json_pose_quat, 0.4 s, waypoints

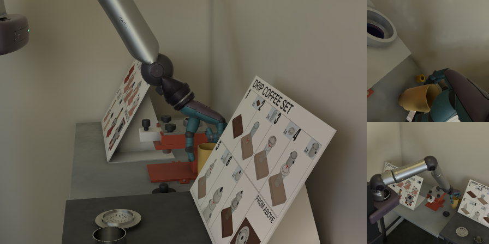R 625 -260 64, 5 -27 -96, 99 17 0, 71, tips 15 3 124, 24 90 125, 7 90 125, -10 40 66, -22 39 59. Base. Camera 475 -1520 509, 7 96 -28, 100 -7 -1
{"arm": {"position": [0.625, -0.260, 0.064], "rotation": [0.105, 0.639, 0.757, -0.089], "gripper": 0.071, "thumb": [0.015, 0.003, 0.124], "index": [0.024, 0.090, 0.125], "middle": [0.007, 0.090, 0.125], "ring": [-0.010, 0.040, 0.066], "little": [-0.022, 0.039, 0.059]}, "base": [0.000, 0.000, 0.000]}

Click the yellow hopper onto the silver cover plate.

{"arm": {"position": [0.625, -0.261, 0.063], "rotation": [0.106, 0.639, 0.757, -0.089], "gripper": 0.060, "thumb": [0.015, 0.009, 0.124], "index": [0.024, 0.085, 0.125], "middle": [0.007, 0.085, 0.125], "ring": [-0.010, 0.041, 0.066]}}
